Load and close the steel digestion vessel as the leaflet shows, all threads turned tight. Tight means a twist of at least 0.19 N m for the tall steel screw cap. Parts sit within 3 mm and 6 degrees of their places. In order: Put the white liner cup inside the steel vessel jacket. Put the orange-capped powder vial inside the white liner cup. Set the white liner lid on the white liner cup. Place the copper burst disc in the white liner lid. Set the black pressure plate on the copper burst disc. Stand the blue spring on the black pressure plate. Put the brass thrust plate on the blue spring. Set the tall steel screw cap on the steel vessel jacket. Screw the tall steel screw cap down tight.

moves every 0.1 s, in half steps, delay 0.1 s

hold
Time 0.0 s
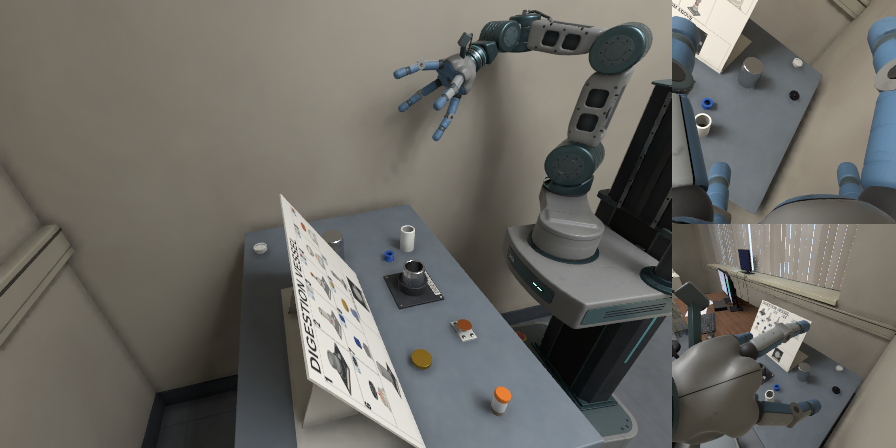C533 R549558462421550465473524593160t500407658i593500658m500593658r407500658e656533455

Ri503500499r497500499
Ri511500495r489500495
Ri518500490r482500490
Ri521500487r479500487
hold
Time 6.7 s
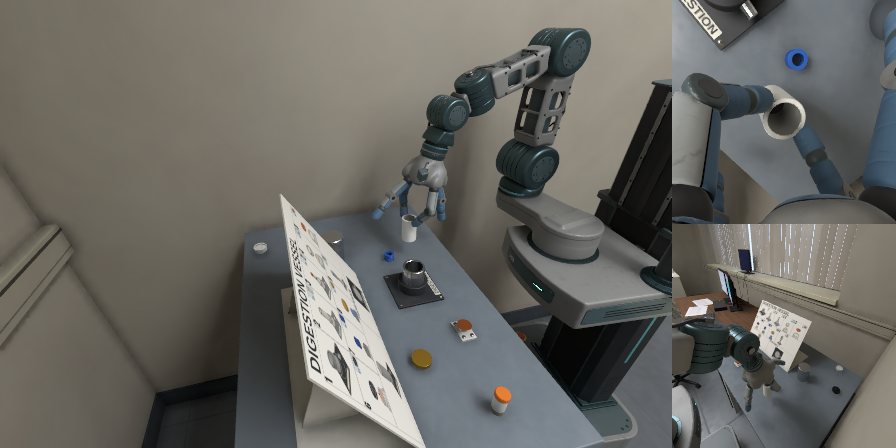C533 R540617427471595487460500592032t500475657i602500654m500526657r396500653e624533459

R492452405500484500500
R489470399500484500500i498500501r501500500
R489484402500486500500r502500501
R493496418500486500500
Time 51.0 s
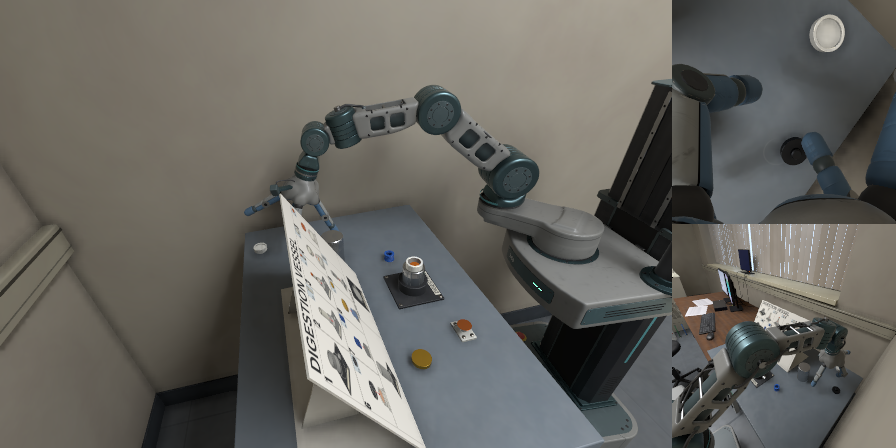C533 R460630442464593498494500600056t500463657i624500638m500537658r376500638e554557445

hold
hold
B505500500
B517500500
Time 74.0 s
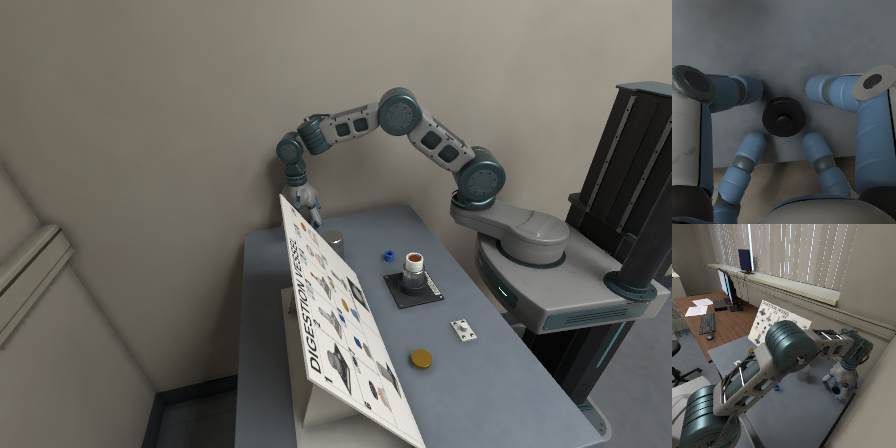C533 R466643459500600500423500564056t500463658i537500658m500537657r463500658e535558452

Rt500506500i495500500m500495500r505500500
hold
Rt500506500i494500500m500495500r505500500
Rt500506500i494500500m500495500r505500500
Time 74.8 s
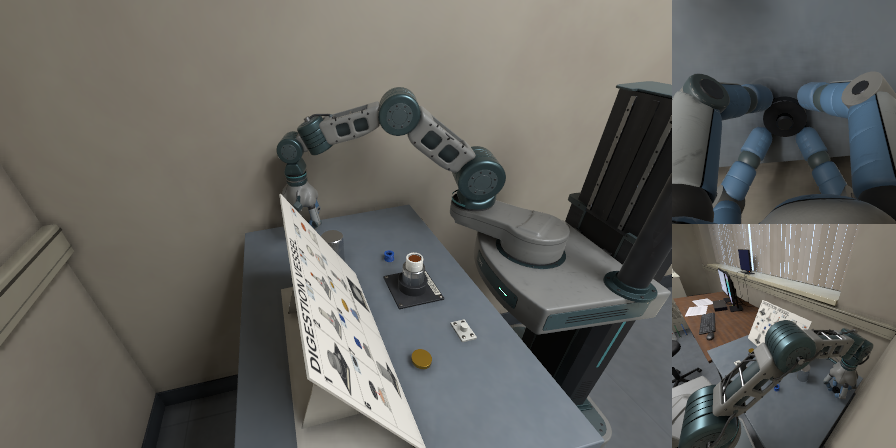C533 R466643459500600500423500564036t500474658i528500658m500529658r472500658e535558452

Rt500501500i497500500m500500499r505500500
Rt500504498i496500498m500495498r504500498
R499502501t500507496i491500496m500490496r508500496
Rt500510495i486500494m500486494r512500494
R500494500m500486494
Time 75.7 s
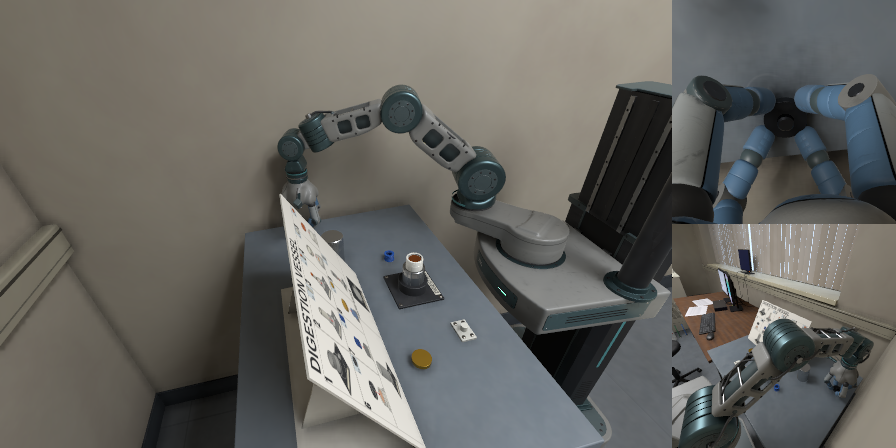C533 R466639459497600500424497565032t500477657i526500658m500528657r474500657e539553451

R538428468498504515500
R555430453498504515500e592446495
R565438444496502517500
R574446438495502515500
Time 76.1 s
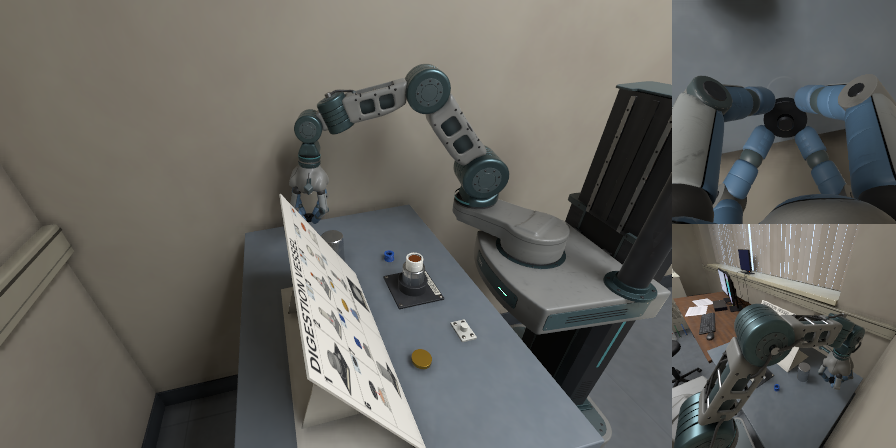C533 R475625451485599500426489567032t500476657i526500658m500528657r474500657e558542450

R578454434494504514500
R578464432492504512500
R580470430490502509500
R580474430487502506500
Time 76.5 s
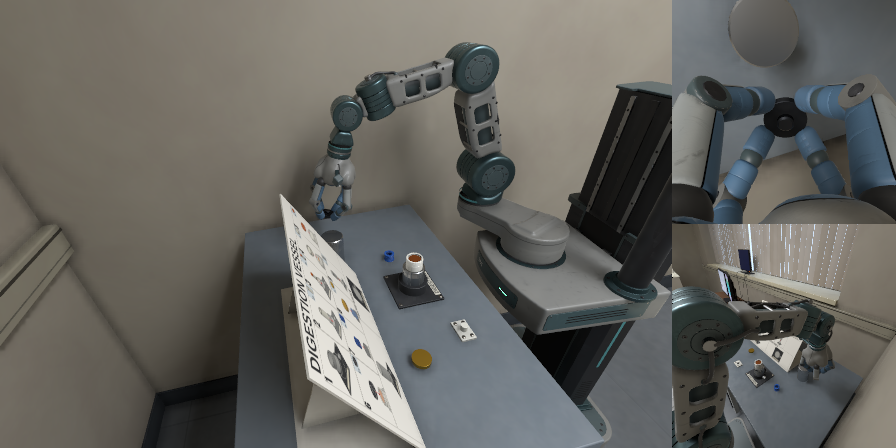C533 R491616436474596496430484569032t500476657i525500658m500528657r474500657e580535450

R581478429486502502500
R581482429486502496500
R581486429486502494500
R581492426488500492500
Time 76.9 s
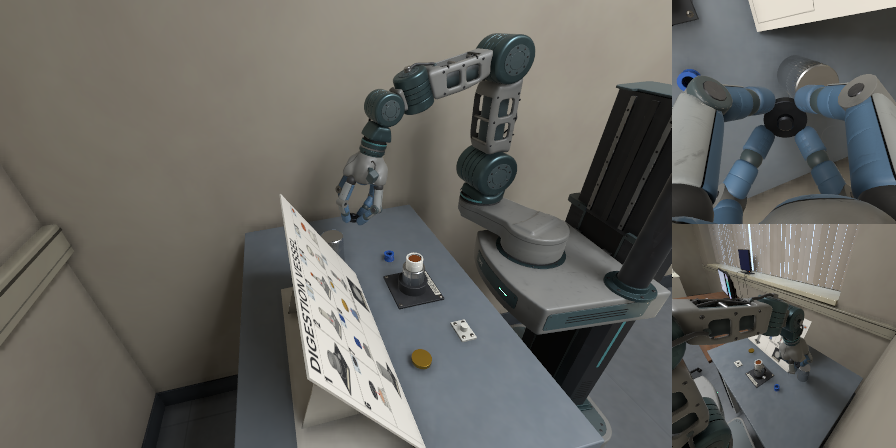C533 R509611421472595487431489572032t500476657i525500658m500528657r474500657e595533453

R581494426490500492500
R580498427493502493500
R577502430495502494500
R568508438495502494500
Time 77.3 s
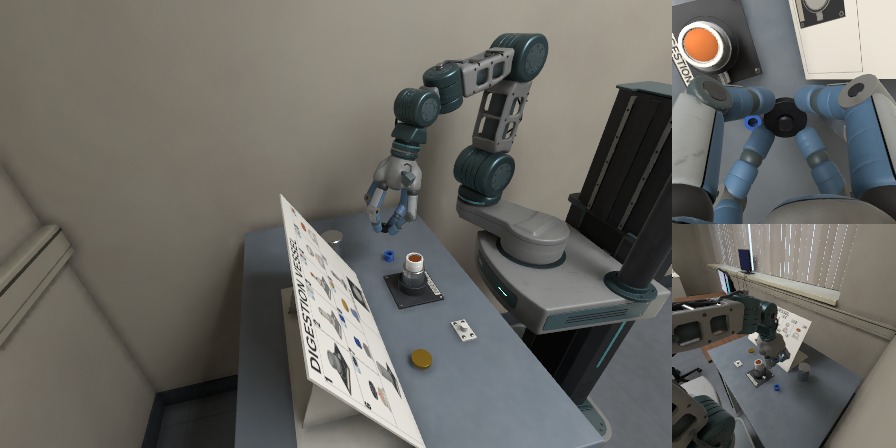C533 R524610407475595482432496573032t500476657i525500658m500528657r474500657e601534456

R556512449
R540516464497500497500
R524516478499502499500
R512512489e497494497
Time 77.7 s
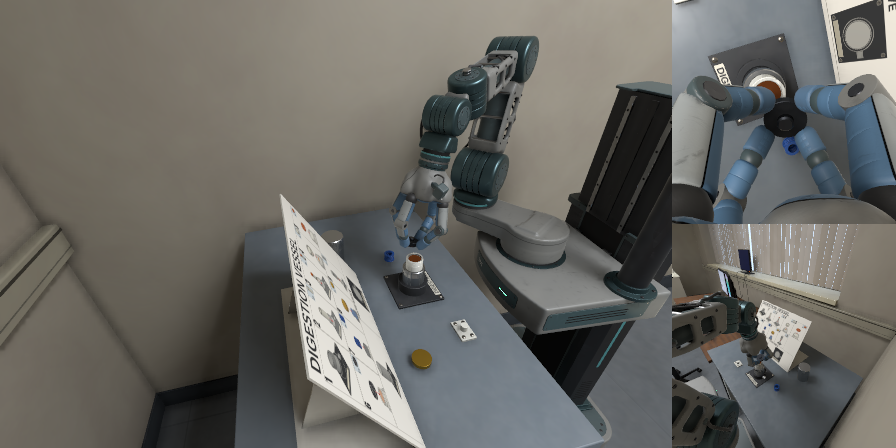C533 R537614396477595480433499574032t500476657i525500658m500528657r474500657e599536461

hold
hold
Ri487501494r512501495
hold
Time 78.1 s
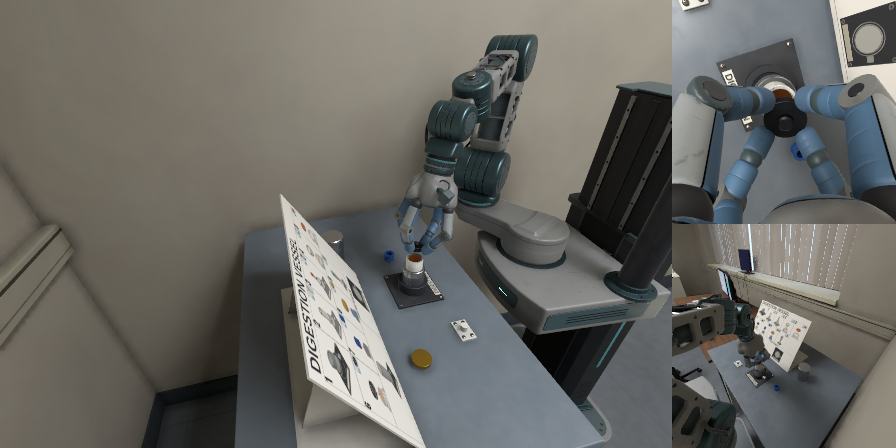C533 R538615395477595480434499575032t500476657i525500658m500528657r474500657e599535461

R499502499503500494500
R496506496510500488500
R495510494516500482500i487501494r512501495
R496512493519500480500i487501494r512501495
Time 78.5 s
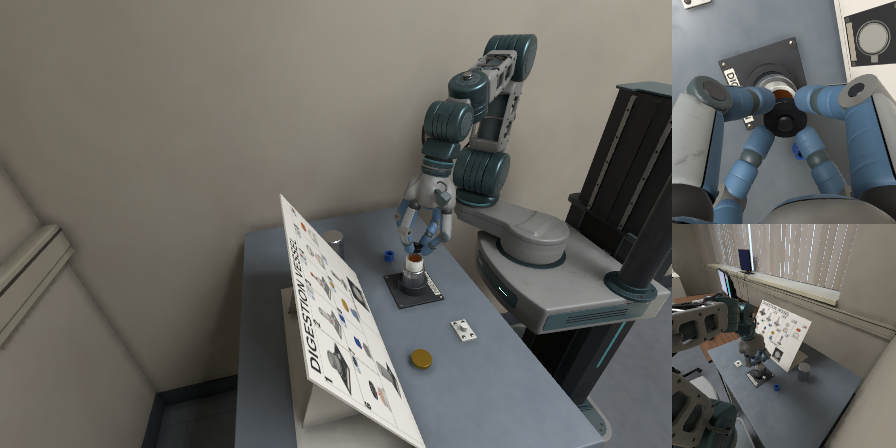C533 R537616395483597485433500575032t500477657i525500657m500528657r474500657e594534455

R496512493520500477500i487501494r512501495
R493512493518500478500i487501494r512501495
R495512494515500484500i487501494r512501495
R499512499i487501494r512501495
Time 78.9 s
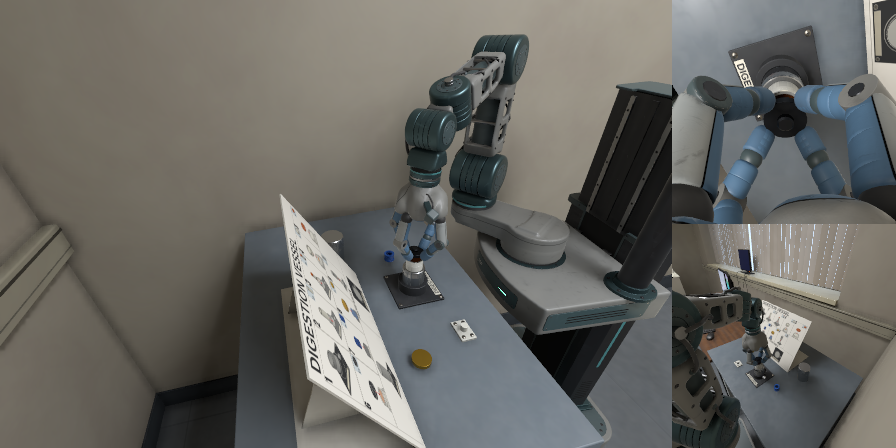C533 R537618393498600498433500575032t500477657i525500657m500528657r474500657e584533445

R500508500i487501495r512501495
R501506501i487502495r512502495
Ri487502495r512502495
Ri487502494r512502495
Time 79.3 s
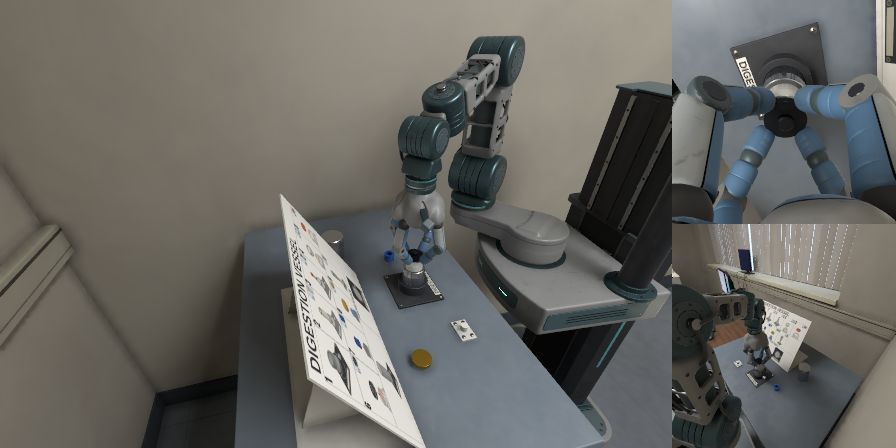C533 R537620393500600500433500575032t500477657i525500657m500528657r474500657e584533444

Ri487502494r512502495
Ri487502494r512502495
Ri487502494m501486495r512502495
R500500500t500504499i493501498m500493498r506501498
Rt500501500i500500501m500501500r501500500
Rt500498500i502500500m500502500r498500500
Rt500496500i504500500m500504500r496500500
R499498501499498501500t500491499i506500499m500506499r493500499
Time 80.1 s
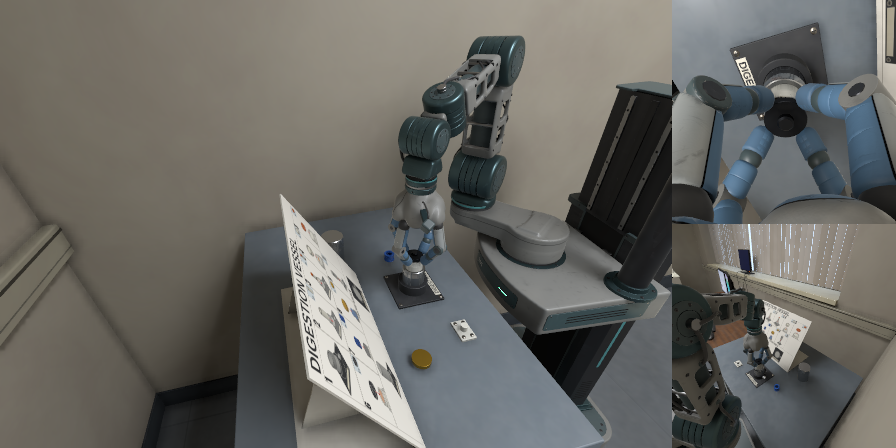C533 R537620393500600500433500575037t500474658i528500658m500530658r472500658e584533444

R500490503494496505500i506500500m500506500r493500500
R498480513491496511500t500495500i503500500m500501500r497500500
R496472528488494516500t500499500
R492472545485494522500
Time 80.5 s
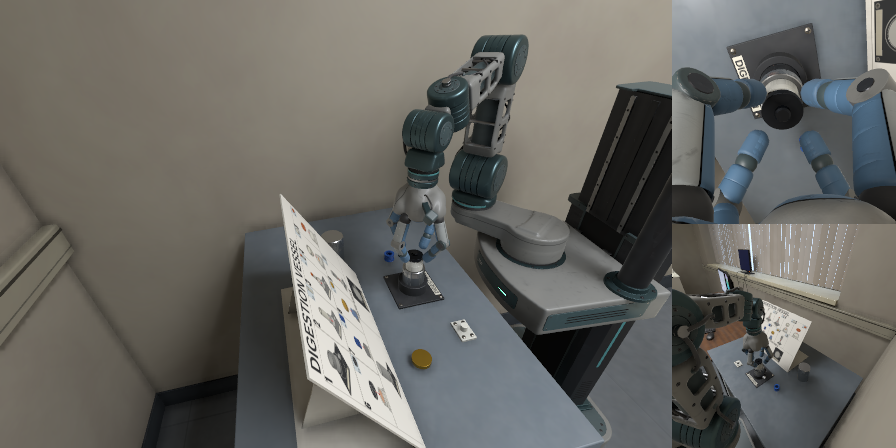C533 R536617396492600494431499572048t500467657i532500658m500534658r467500657e590533450

R488478565485492525500
R483492580490492525500
R480510588499494523500
R480528583503494516500
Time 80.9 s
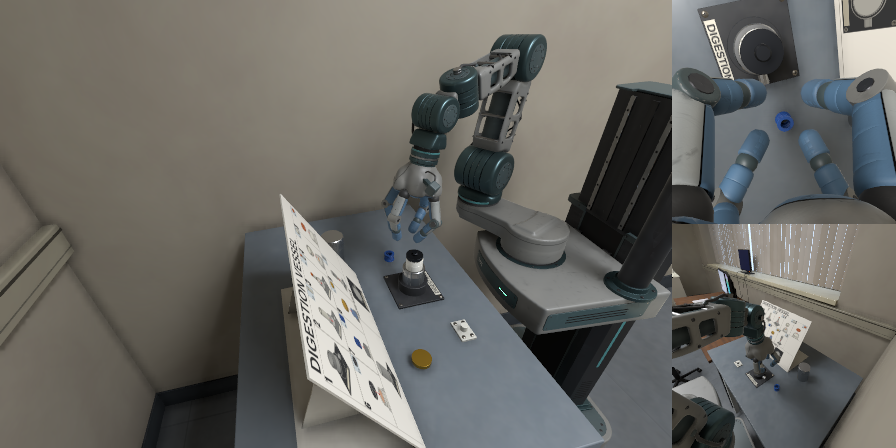C533 R533614409477596486428493569046t500467657i532500658m500533657r467500657e602535460

R484546569505494509500
R488552549505494506500
R493552528506494503500
R496542514504494502500
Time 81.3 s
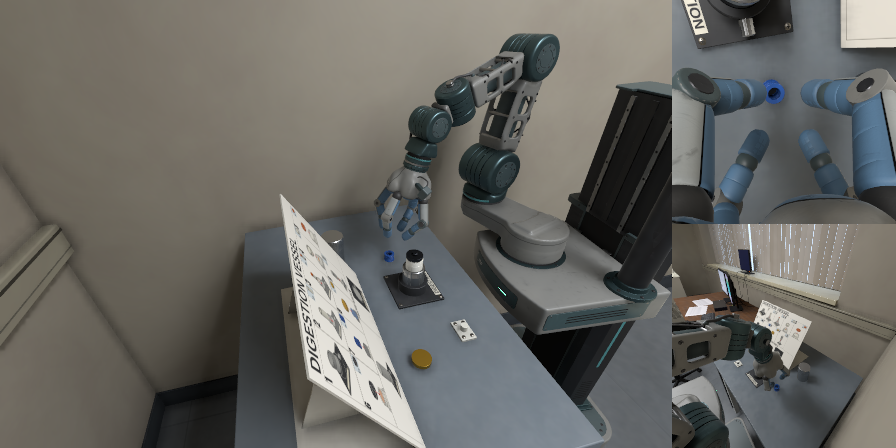C533 R530625423472595488425486565046t500467657i532500658m500533658r467500657e608535459

R498530504503494500500
R501518501
R500506500
hold
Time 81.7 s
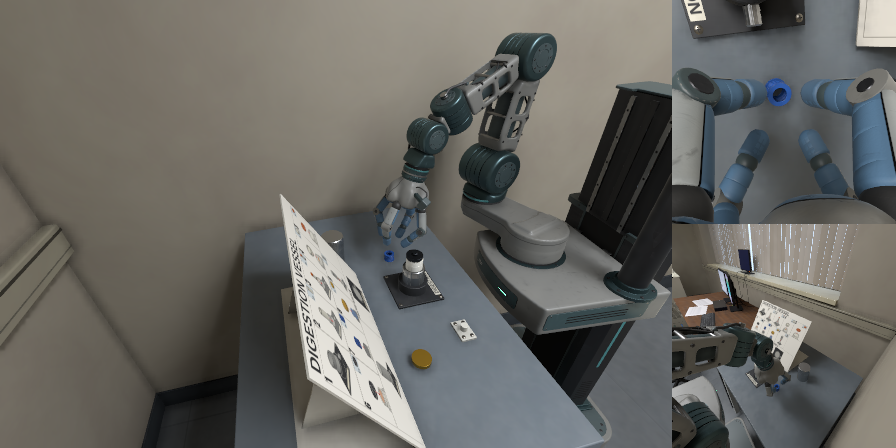C533 R529629424472595488423485562046t500467657i532500658m500533658r467500657e606534458

hold
hold
R494514497505500490500
R490528495509500481500
R485534492511500474500
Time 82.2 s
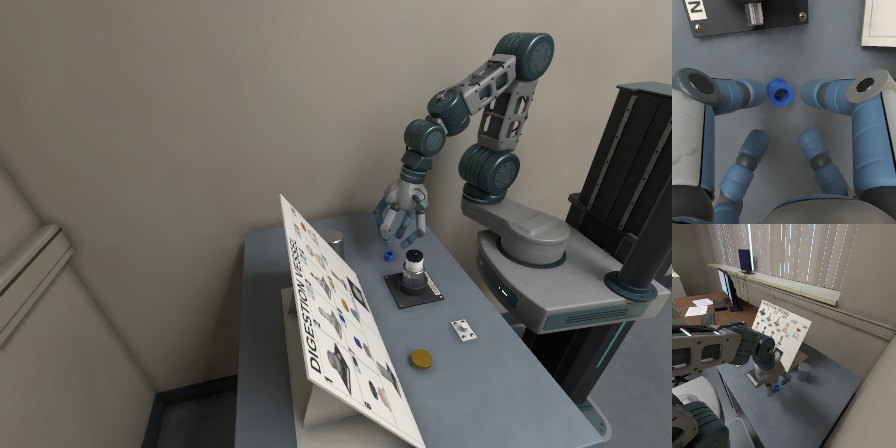C533 R529631424476597490423487562046t500467657i532500658m500533658r467500657e604534457

R486534494511500474500
R487532495511500474500
R490530495511500476500e431510471
R496524498506500486500
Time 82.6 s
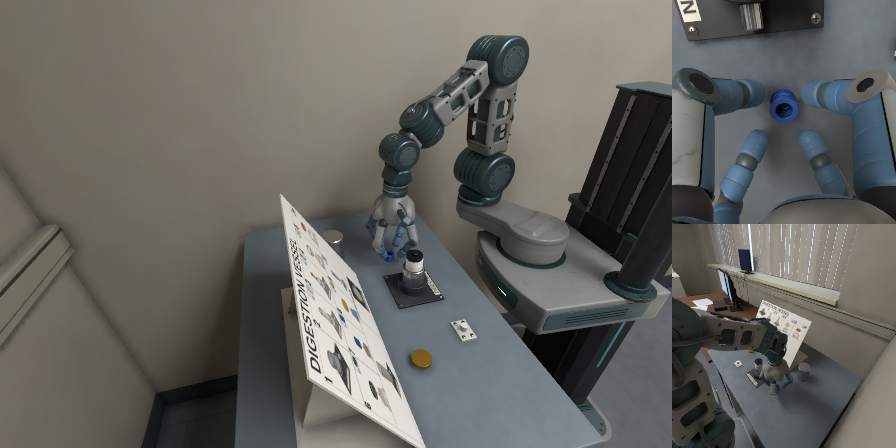C533 R526639422496600498421498561046t500467657i532500658m500533658r467500657e586534449

R501518501
R499510499
R500506500
R501502501
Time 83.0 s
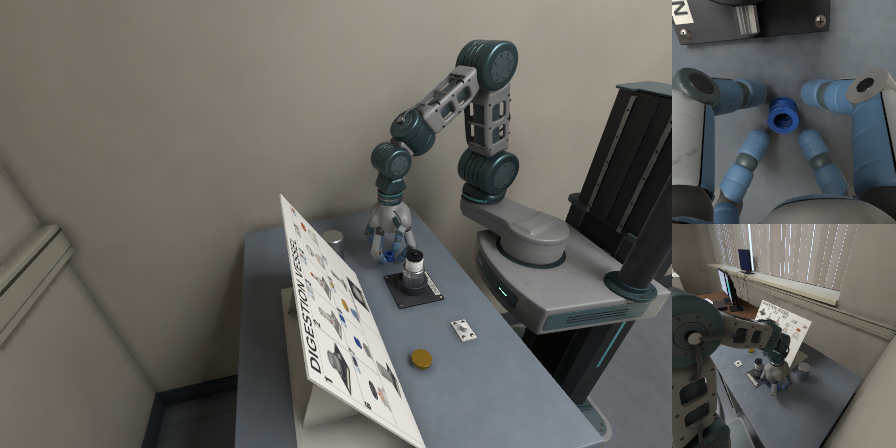C533 R526642422500600500421500561046t500467657i532500658m500533658r467500657e580535446

hold
hold
Rt500505500i494500500m500495500r505500500
R500502500
Ri494500500m500495500
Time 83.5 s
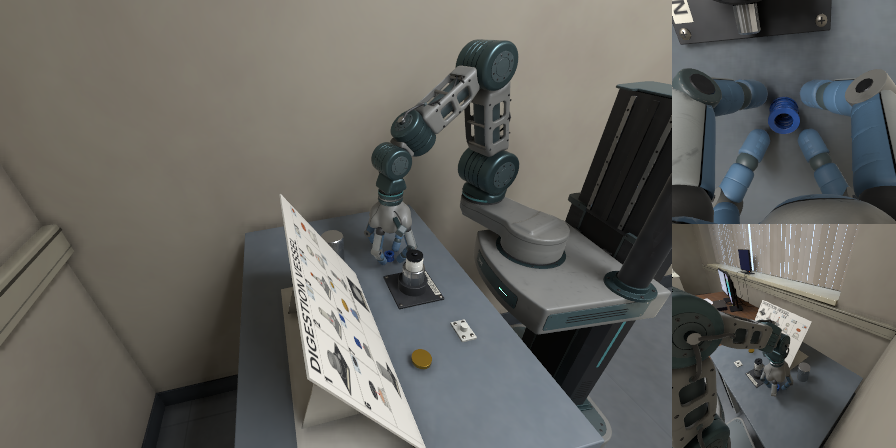C533 R526642422500600500421500561040t500471657i529500658m500530658r470500657e580535446

Rt500505500i494500500m500495500r505500500
Rt500505500i494500500m500495500r505500500
Ri494500500m500495500r505500500
Rt500505500i494500500m500495500r505500500
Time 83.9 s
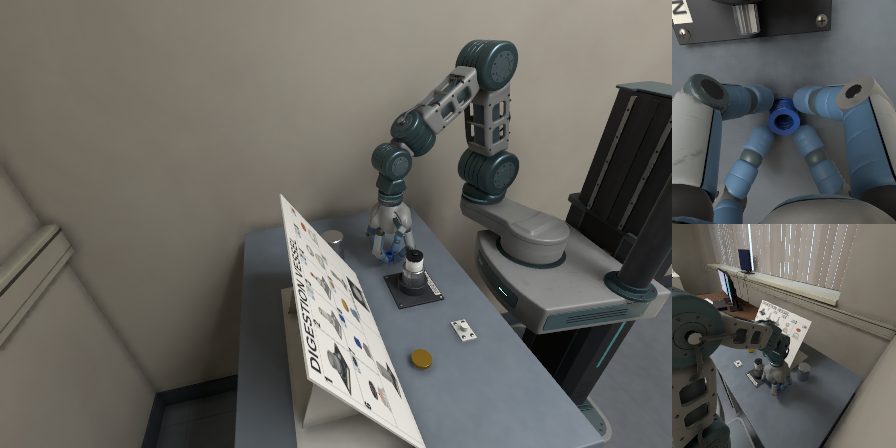C533 R526642422500600500421500561031t500475657i523500658m500525658r475500657e580535446

Rt500505500i494500500m500495500r505500500
Rt500505500i494500500m500495500r505500500
Rt500501499i497500498m500498499r502500499
Rt500503498i493500496m500494497r507500497
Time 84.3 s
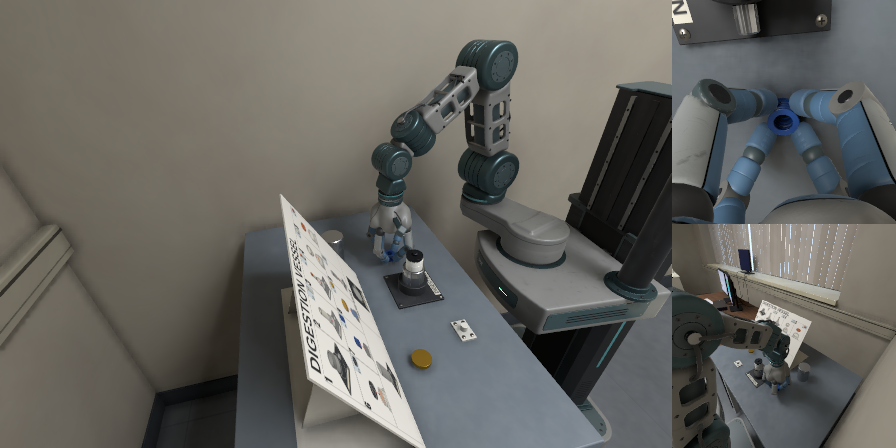C533 R526642422500600500421500561023t500479658i520500659m500522658r478500658e580535446

Rt500506496i488500493m500489494r511500494
Rt500508497i486500493m500487494r513500494
Rt500507497r513500494
R500494500499500501500
